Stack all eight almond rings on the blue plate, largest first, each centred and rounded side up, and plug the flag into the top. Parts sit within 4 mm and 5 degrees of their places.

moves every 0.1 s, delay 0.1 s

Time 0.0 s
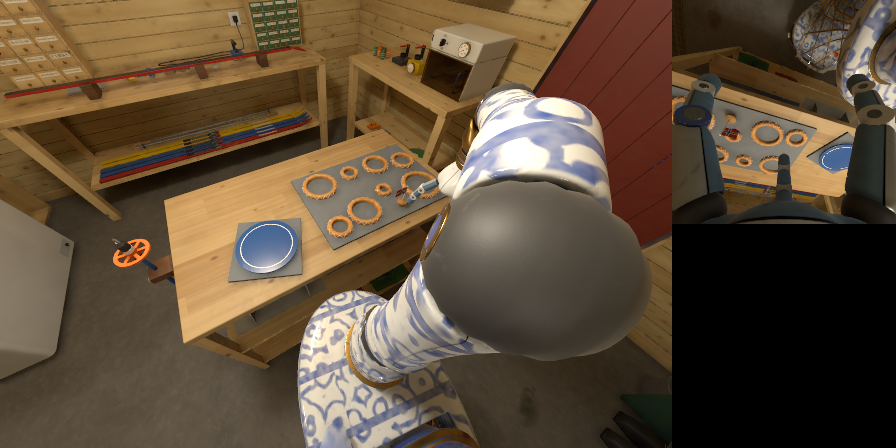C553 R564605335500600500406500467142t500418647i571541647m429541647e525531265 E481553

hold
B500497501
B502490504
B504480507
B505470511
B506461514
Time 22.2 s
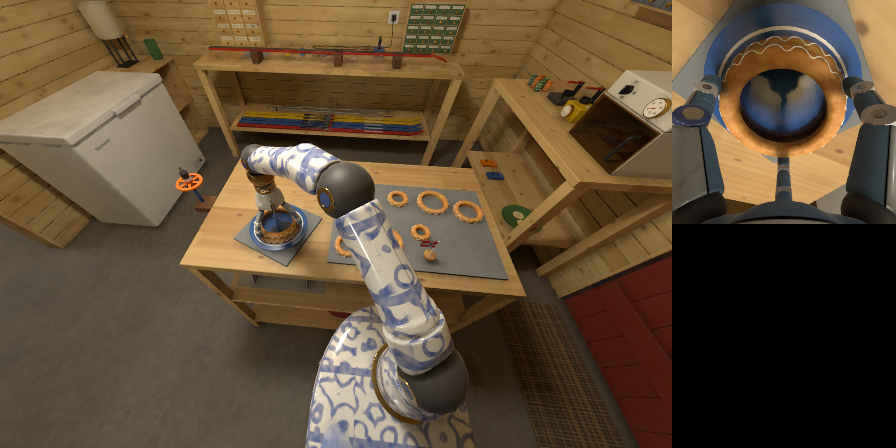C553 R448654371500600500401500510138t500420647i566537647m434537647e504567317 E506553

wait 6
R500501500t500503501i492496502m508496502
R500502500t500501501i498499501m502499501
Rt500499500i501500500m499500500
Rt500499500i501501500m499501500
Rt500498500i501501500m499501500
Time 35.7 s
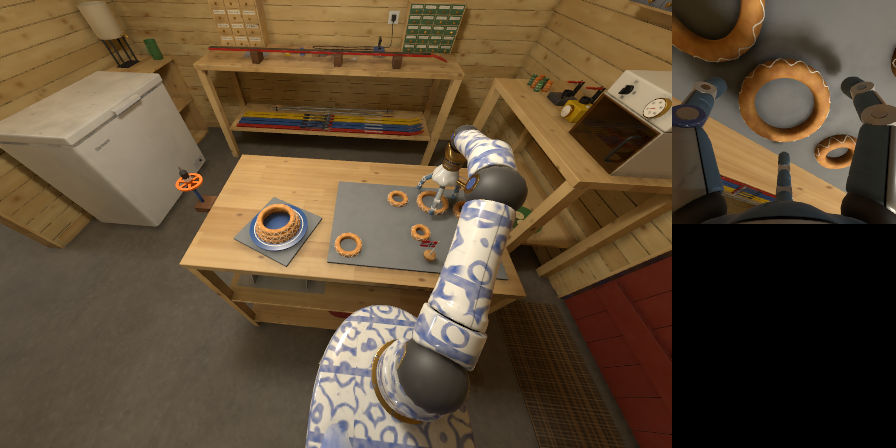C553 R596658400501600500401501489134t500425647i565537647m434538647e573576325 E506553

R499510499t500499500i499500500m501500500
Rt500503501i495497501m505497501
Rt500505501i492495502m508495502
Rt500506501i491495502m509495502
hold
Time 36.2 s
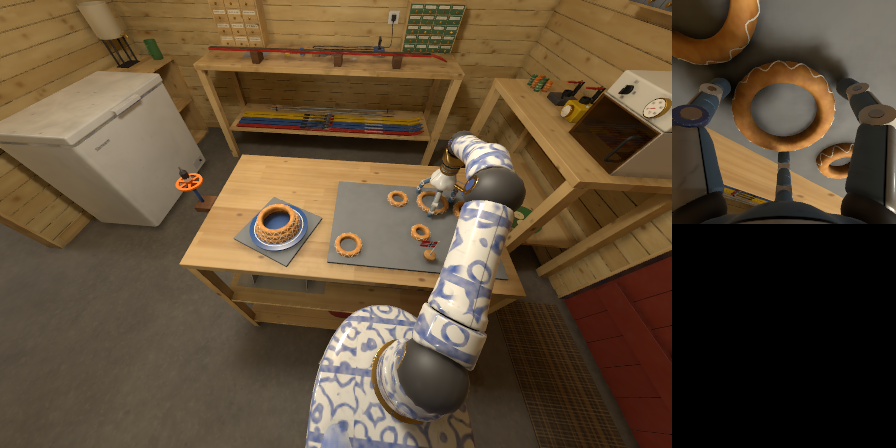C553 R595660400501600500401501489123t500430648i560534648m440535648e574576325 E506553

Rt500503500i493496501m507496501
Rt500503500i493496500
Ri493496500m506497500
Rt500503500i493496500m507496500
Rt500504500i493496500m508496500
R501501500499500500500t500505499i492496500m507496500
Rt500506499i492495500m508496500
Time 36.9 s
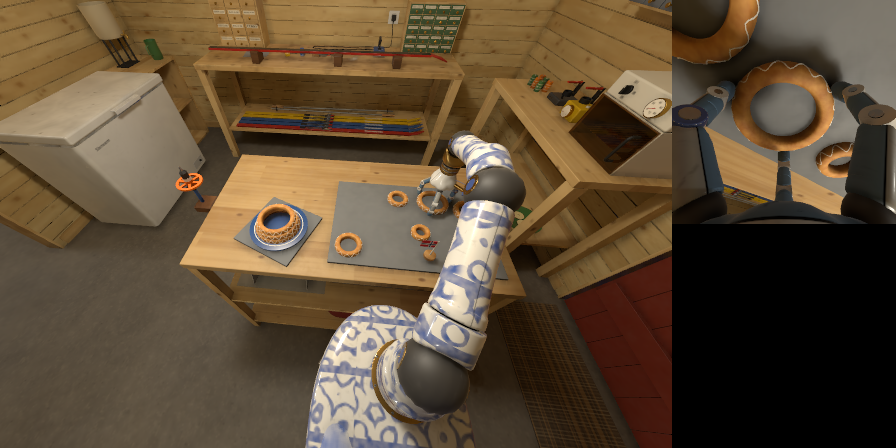C553 R595660400500600499401500489114t500434647i556532647m444533648e574577325 E506553

Rt500506500m508495500
hold
R500494500
R497486499
R485478497
R471476494
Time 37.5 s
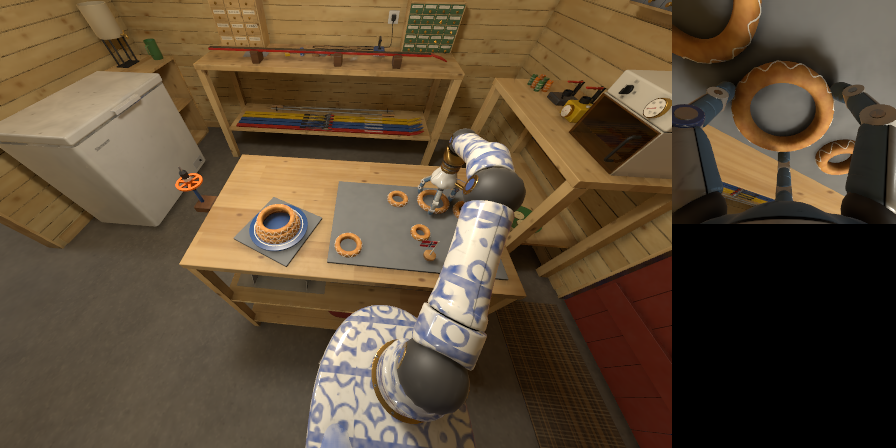C553 R593656400500600499401500489113t500434647i556532647m444532647e572574324 E506553

R458480492
R451487490
R448491489
R448493489
R447494489
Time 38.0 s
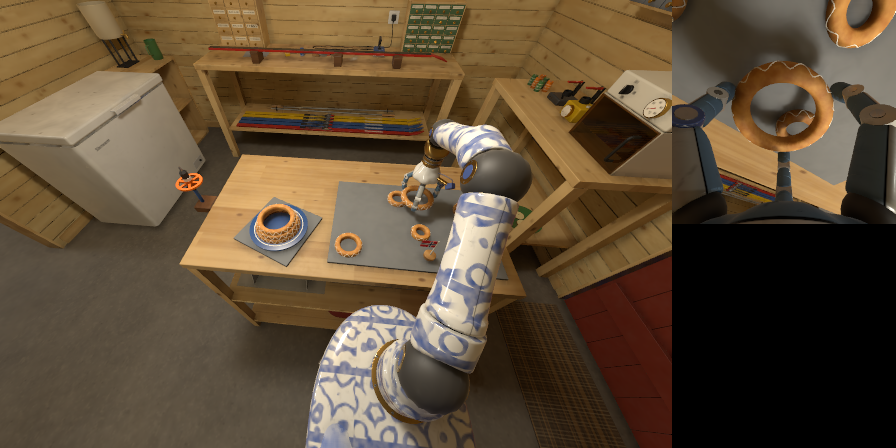C553 R568649395501600500401501489113t500434647i556532647m444532647e561560318 E506553

R447494489
R447493490
R447493490
R448494489500500500500
R448494489
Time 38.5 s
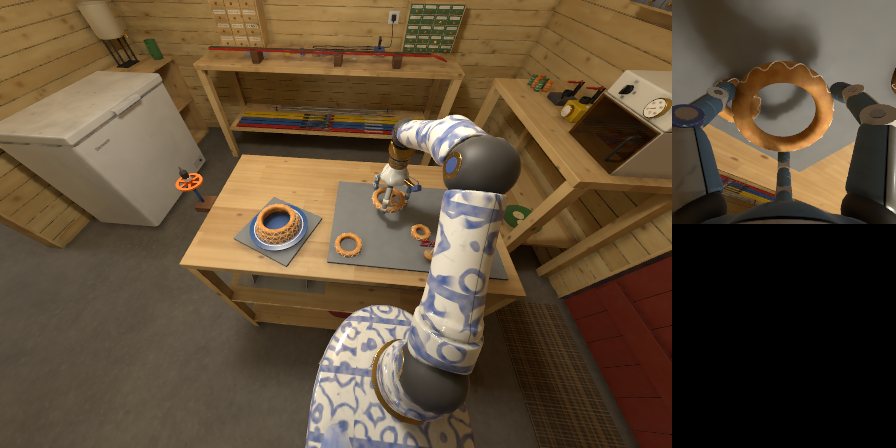C553 R540646389501600500401501490113t500434647i555531647m444532647e549553314 E506553

R447494489
R447494489
R448494489
R448494489
R447494490
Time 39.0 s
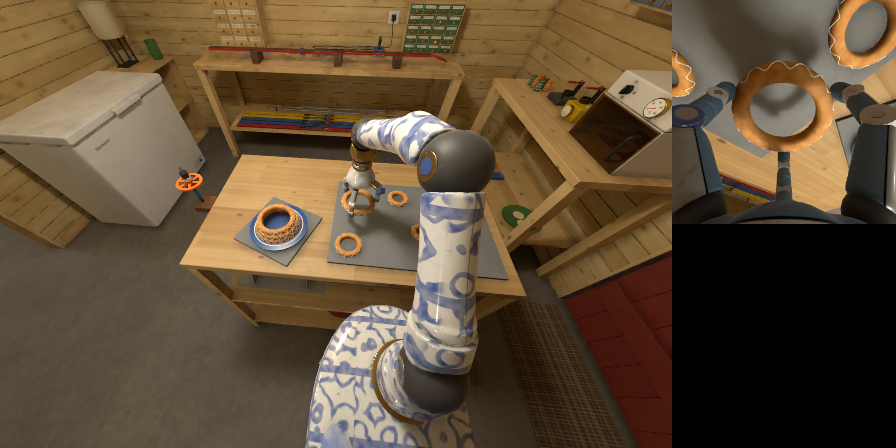C553 R511643383501600500401501490113t500434647i556531647m444532647e537551313 E506553

R447494490
R447494489i493495501m507495501
R448494489
R448494489
R448494490
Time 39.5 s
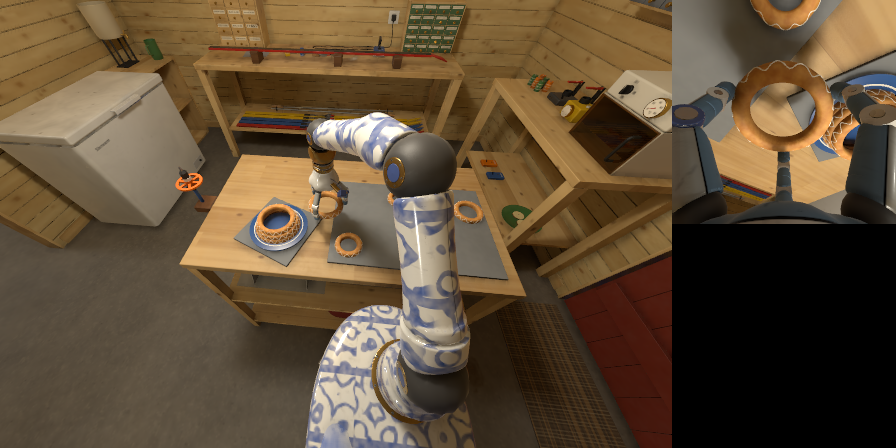C553 R486640378501600500401501490113t500434647i556531647m444531647e525553313 E506553

R448494490
R448495489
R448497489
R451499490
R462504493
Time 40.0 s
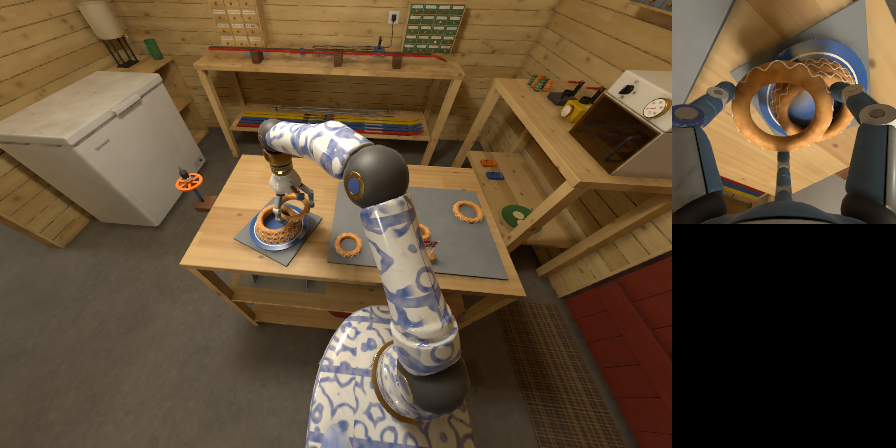C553 R456638372501600500401501490113t500434647i556531647m444531647e510560314 E506553

R475509495
R488507497
R496502499
hold
hold
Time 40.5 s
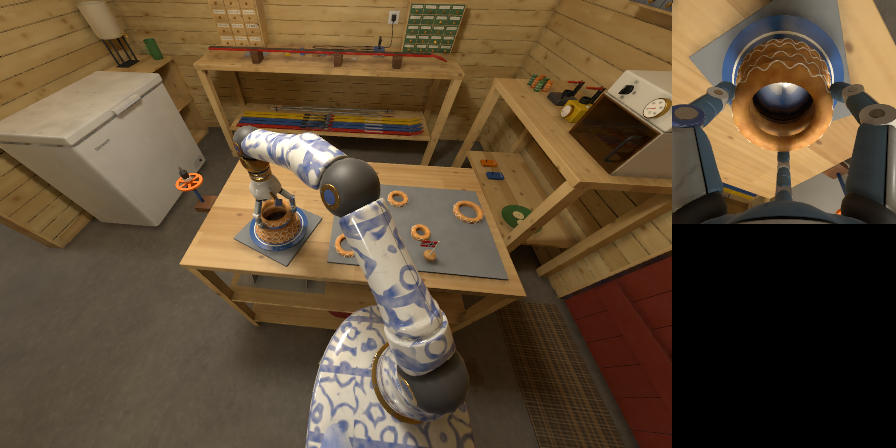C553 R448640371501600500401501490113t500434647i556531647m444531647e505564315 E506553

R500507500
R500513500
R500514500
R501512500
hold
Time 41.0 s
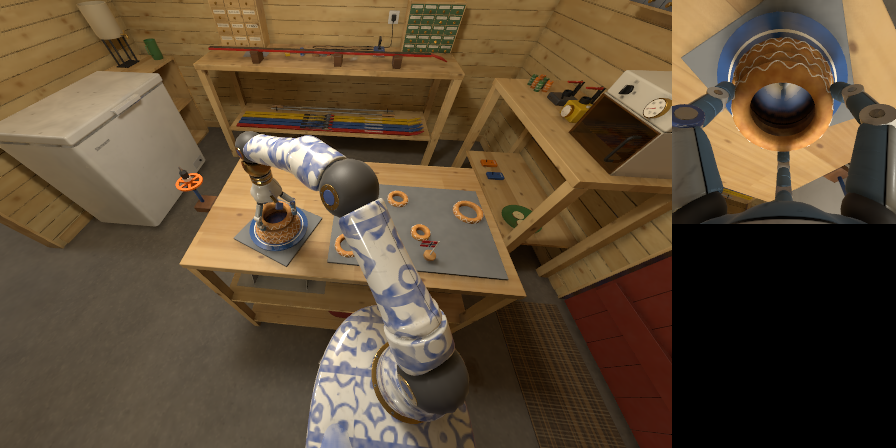C553 R448645371501600500401501489113t500434647i556531647m444531647e505565316 E506553

R500501500
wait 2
R500500500t500504501i495497501m505496501
R500501500t500501500i498499500m502499500
Rt500499500i501500500m499500500
Rt500499500i501501500m499501500
Rt500498500i502501500m498501500
R501499500t500498500i502501500m498501500
R502493500t500495500i505503500m495503500
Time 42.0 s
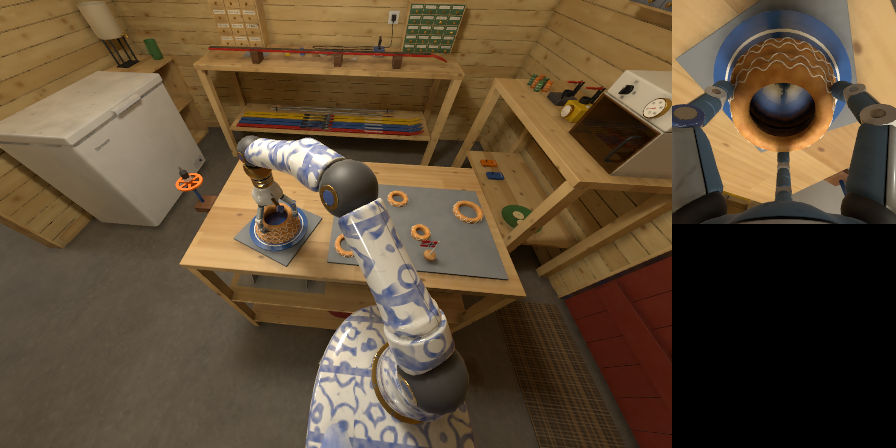C553 R449646371501600500401501489118t500431647i558532647m442532647e505565316 E506553

R505485500i505503500m495503500
R518482502i504503500m496503500
R533483504
R547489505
R553496505
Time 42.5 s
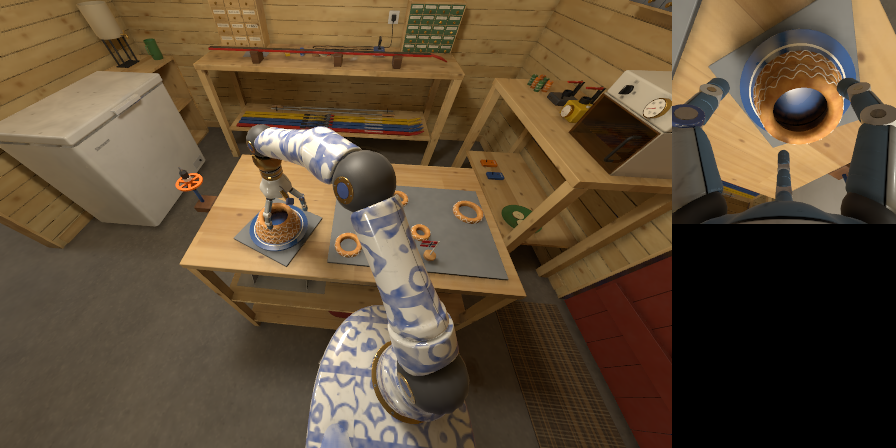C553 R461639372500600500401500490129t500426647i563536647m437536647e514557314 E506553

R555500505
R555501505
R555501505
R556501505
R555502505
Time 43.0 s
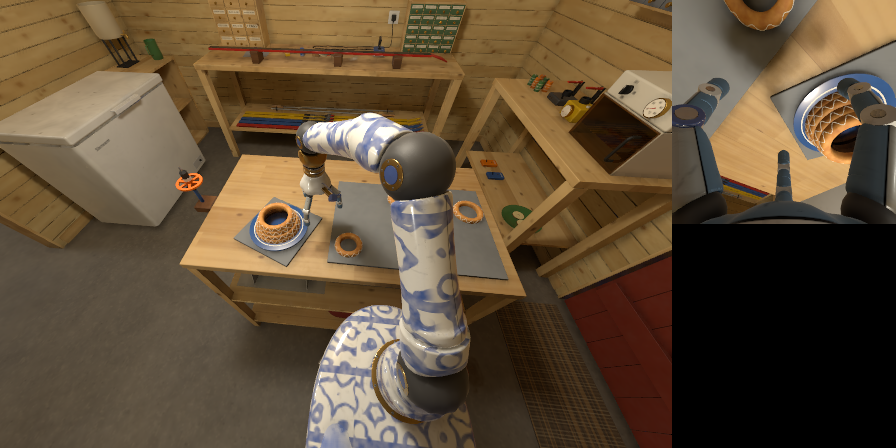C553 R491640375500600500401500489129t500426647i563536647m437536647e530549309 E506553

R555502506
R555501506
R555502505
R555502505
R555502506
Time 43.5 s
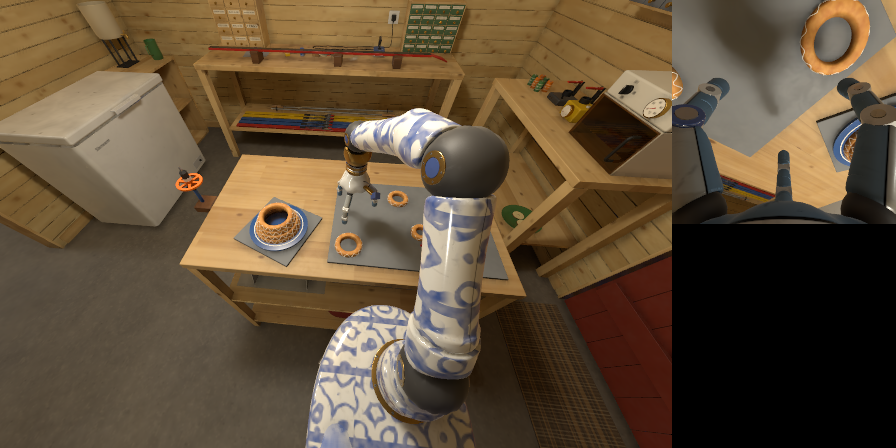C553 R520641378500600500401500489129t500426647i563536647m437536647e542546307 E506553

R555502506
R555502505
R556502505
R555502506
R555502506
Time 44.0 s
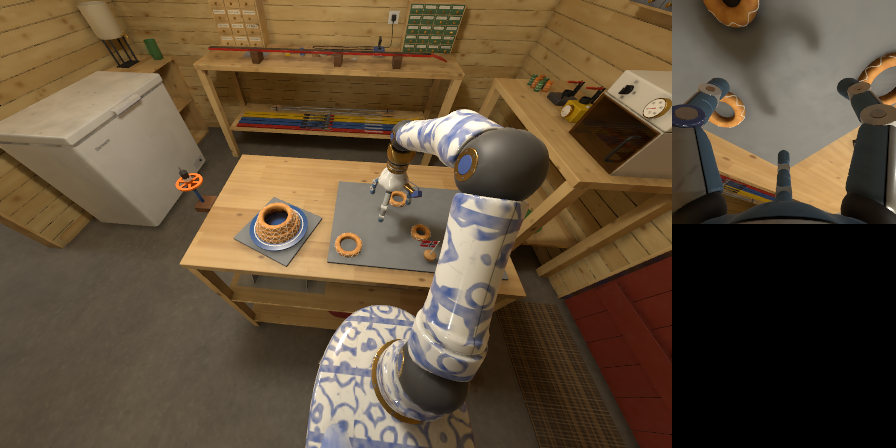C553 R550642381500600499401500489129t500426647i563536647m437536647e553547307 E506553

R555502506
R555502505
R555502505
R555502505
R554502505
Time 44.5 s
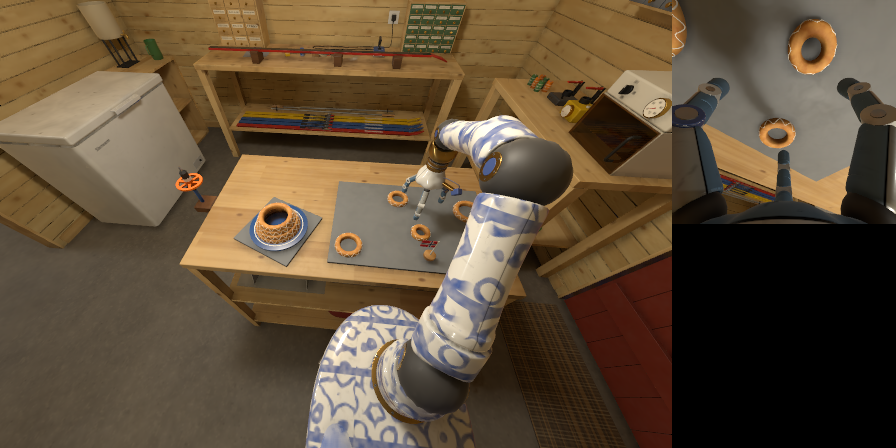C553 R580643383500600499401500489129t500426647i563536647m437536647e565553309 E506553

R554502506
R555503506
R556503506
R555503505
R553506505
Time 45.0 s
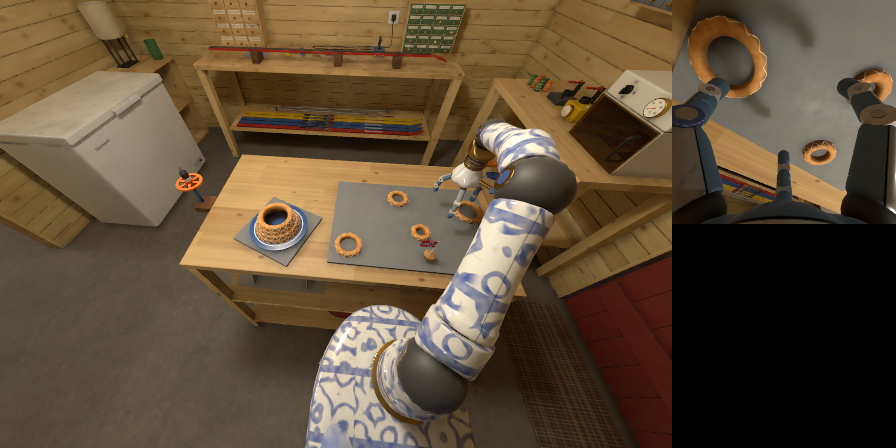C553 R612645387500600499401500489129t500426647i563536647m437536647e578565314 E506553

R550510505
R537515504
R523517502
R511511501
hold
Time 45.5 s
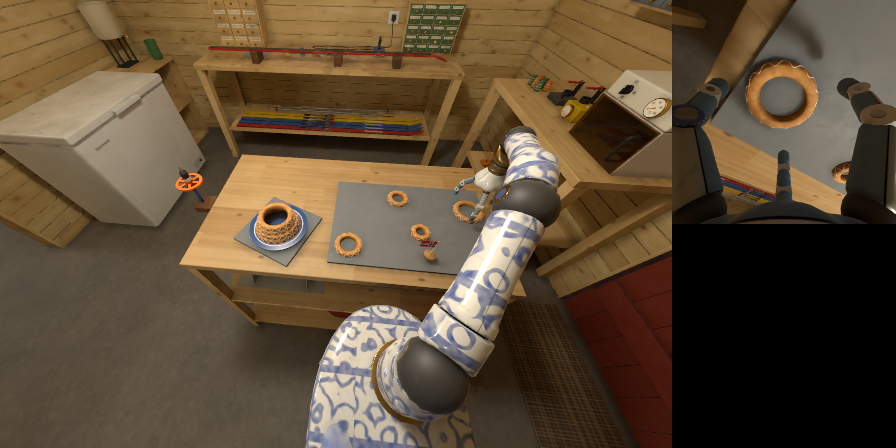C553 R626651388500600499401500489129t500426647i563536647m437536647e586578318 E506553

R500500500
R499500500
R499502500t500503500i499500500m502500500
R499511500t500506500i497499500m503498500
R499520500m503498500
